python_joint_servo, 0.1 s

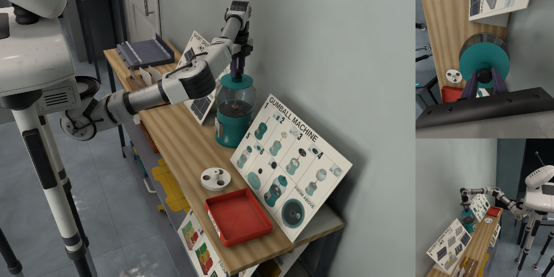R joints 31 110 -83 75 -73 102 -63, 812 92 299, 1 -1 -100, 94 35 0, 31. Torso joints 680. Camera 197 -964 909, 34 72 -60, 91 -42 0
arm.servo_j([0.533, 1.927, -1.450, 1.304, -1.266, 1.774, -1.107])
arm.gripper.move(0.031)
torso.move(0.680)

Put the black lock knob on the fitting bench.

arm.servo_j([0.524, 1.899, -1.411, 1.298, -1.299, 1.812, -1.605])
arm.gripper.move(0.000)
